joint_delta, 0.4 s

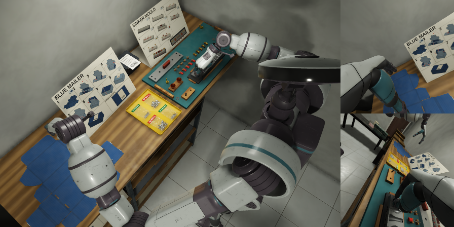R joints -6 58 7 112 90 -64 -65, 477 -414 71, 19 2 -98, 33 94 9, 0, tips 21 46 153, 24 73 155, 9 56 78. L joints 46 43 -17 102 41 -89 21, 728 371 264, 0 0 -100, -100 0 0, 119, tips 21 13 152, 30 -130 154, 6 -130 154. Torso joints 568. Base. Camera 91 633 1342, 26 -47 -84, -86 -52 3

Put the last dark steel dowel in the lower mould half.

R519507482532482499550504t500495500i499504500m500500502 L500500500499500500500500 B500500500
